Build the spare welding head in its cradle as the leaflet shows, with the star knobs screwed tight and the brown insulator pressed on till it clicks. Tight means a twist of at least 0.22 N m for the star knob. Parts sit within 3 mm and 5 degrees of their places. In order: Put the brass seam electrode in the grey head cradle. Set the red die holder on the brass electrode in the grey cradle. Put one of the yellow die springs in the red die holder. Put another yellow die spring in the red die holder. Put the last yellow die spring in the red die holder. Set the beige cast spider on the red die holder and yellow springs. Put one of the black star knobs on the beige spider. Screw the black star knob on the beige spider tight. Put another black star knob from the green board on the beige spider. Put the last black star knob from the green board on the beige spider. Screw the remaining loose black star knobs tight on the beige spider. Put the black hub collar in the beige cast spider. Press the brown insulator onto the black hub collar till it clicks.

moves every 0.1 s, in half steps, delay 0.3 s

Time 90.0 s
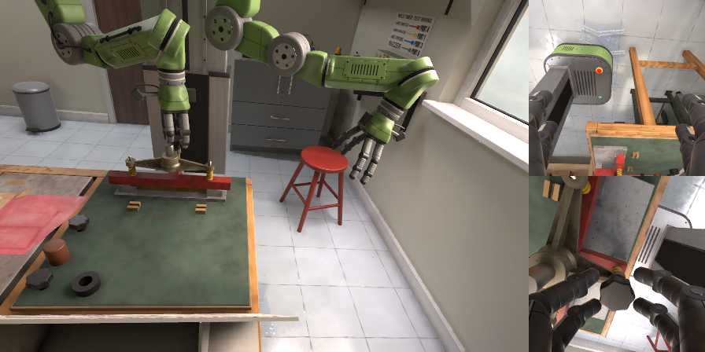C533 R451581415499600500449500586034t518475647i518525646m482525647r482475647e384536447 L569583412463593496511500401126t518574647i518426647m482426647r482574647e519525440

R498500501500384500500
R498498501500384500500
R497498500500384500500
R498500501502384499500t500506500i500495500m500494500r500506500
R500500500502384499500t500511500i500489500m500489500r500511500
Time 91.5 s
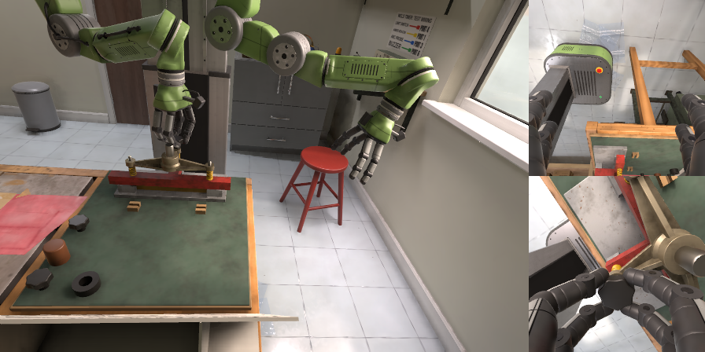C533 R451582415500600500453500412013t519485645i518514645m482510643r482489644e383531448 L569583412463593496511500401126t518574647i518426647m482426647r482574647e519524440

R499498498500618500500t499522489i500470483m500477487r500524486
R497498500500618500500t499521490i500471484m500478488r500523487
R497498500500618500500
R497498500500616500500t499520490i500472485m500479489r500522488
R497500500500616500500
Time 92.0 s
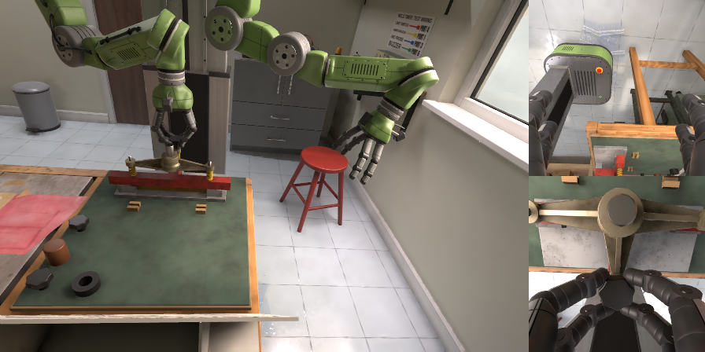C533 R451581415500600500400500497013t519485645i518514645m482510644r482490644e384538447 L569583412463593496511500401126t518574647i518426647m482426647r482574647e519524440

R496500498500618500500r500521489
R494498499501618502500m500480489e503504498
R494498499501616502500e500494500
R494500499500616500500m501480490e500496500
R496500501500616500500e498498501
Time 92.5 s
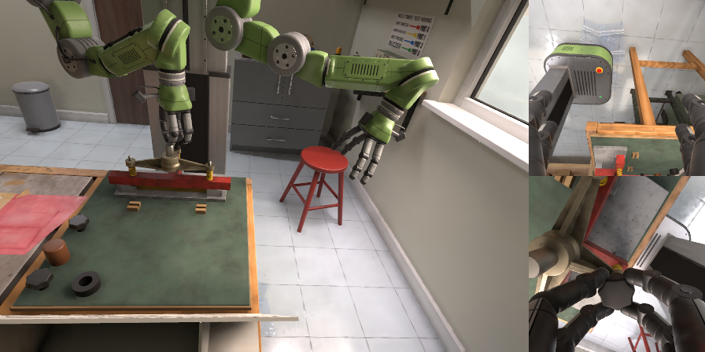C533 R452582415501600500453501588013t519485645i518514645m482510644r482490644e386544446 L569583412463593496511500401126t518574647i518426647m482426647r482574647e519524440

R496498501500616500500i501473486m501480490r501520490e500496500
R494498502500618500500e500498500
R494498502500616500500e498498501
R495498504500616500500e498498501
R495498504500618500500e500500500
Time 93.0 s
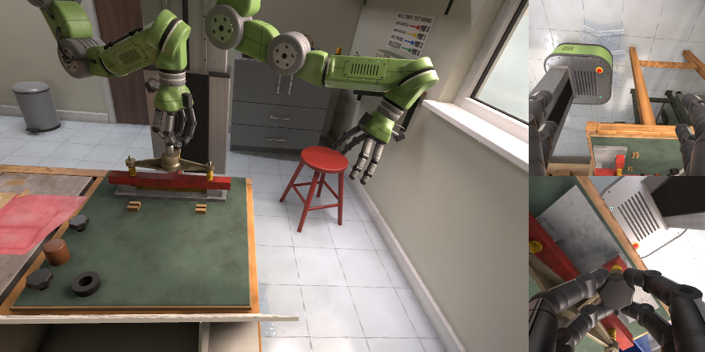C533 R452582415500600500558500582013t519485645i518514645m482510644r482490644e386544446 L569583412463593496511500401126t518574647i518426647m482426647r482574647e519524440

R497498502500618500500e498498501
R497498502500616500500e498498501
R498498504500616500500t499510496i500485494m500490496r500510496e498502501
R498498504499616498500t500501500i500499500m500500501r500501500e498504501
R498498504499590498500t500499500i500501500m500501500r500499500
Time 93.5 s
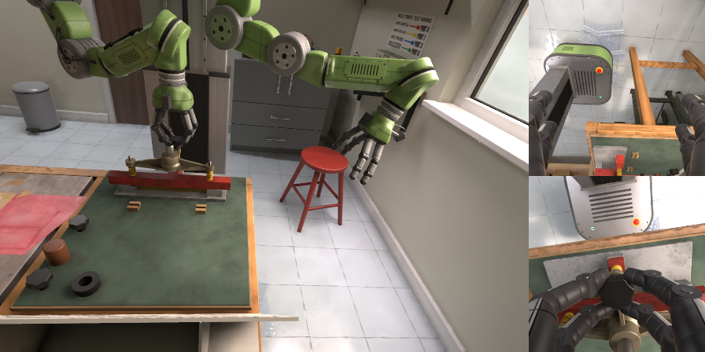C533 R451582414499600500599501484013t519485645i518514645m482510644r482490644e386544446 L569583412463593496511500401126t518574647i518426647m482426647r482574647e519524440

R500500503500542500500t500499500i500501500m500501500r500499500
Rt500498499i500501499m500501499r500498499
R500500503t500498500i500502500m500502500r500497500
Rt499493500i500507500m500511501r500489501
Rt499491501i500509501m500514502r500486502
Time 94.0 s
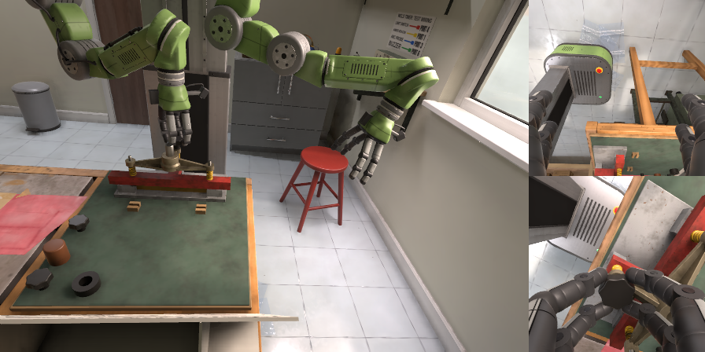C533 R451582414500600499553500415017t519483646i518517646m482512645r482488645e386545446 L569583412463593496511500401126t518574647i518426647m482426647r482574647e519524440

Rt499495501m500515502r500485502
Ri500503501m500506501r500494501
R498500501500474500500m500501500r500500501
R497500500500426500500m500498500
R497500500500394500500r500502500
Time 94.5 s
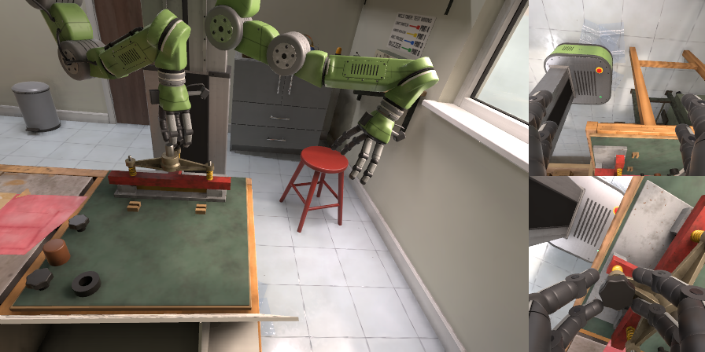C533 R451582415499600500553500415034t518475646i518525646m482525646r482475646e386545446 L569583412463593496511500401126t518574647i518426647m482426647r482574647e519524440

R498498501502386499500
R498500501500386500500
R498500501500386500500
R498500501500384500500
R497498500500384500500
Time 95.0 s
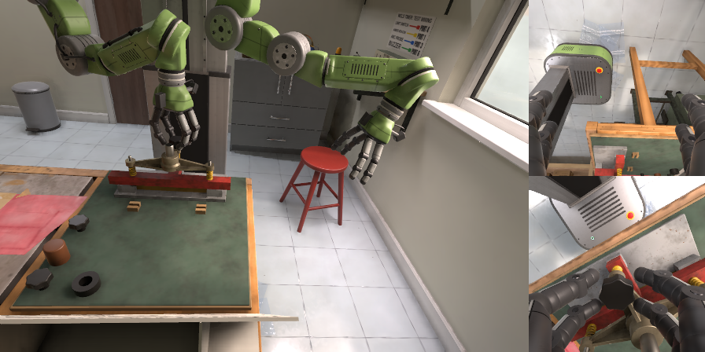C533 R451582415500600500595500470034t518475646i518525647m482525646r482475647e385542447 L569583412463593496511500401126t518574647i518426647m482426647r482574647e519524440

R498498501500384500500
R498500501500386500500e500496500
R498500501500386500500e500504500
R498498501500384500500e500502500
R498500501500384500500e500498500
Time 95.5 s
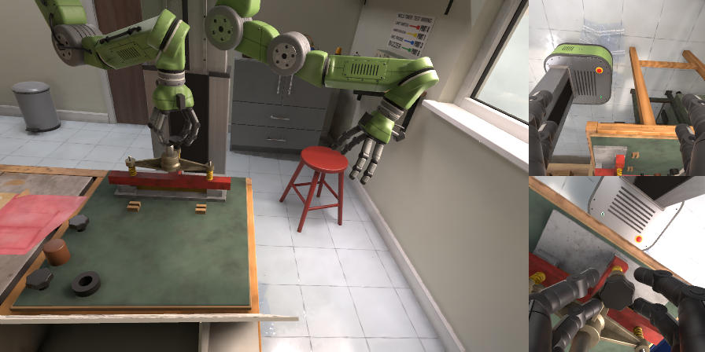C533 R451582415500600500570500572034t518475646i518525647m482525646r482475647e384536447 L569583412463593496511500401126t518574647i518426647m482426647r482574647e519524440

R498500501500386500500e500500500
R498500501500386500500e500502500
R498500501500384500500e500504500
R497500500500384500500e500500500
R497498500500384500500e498498501
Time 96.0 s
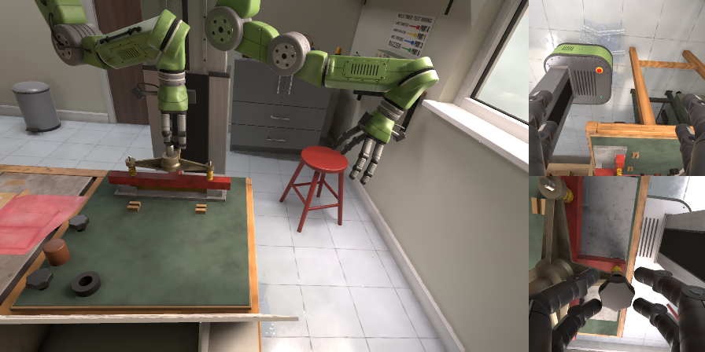C533 R451582415499600500468500595034t518475646i518525647m482525646r482475647e384536447 L569583412463593496511500401126t518574647i518426647m482426647r482574647e519524440

R498498501500386500500e500500500
R498500501500386500500e500502500
R500500500500384500500e500502500
R500500500500384500500e498498501
R498500501500386500500t500505500i500494500m500495500r500505500e498500501
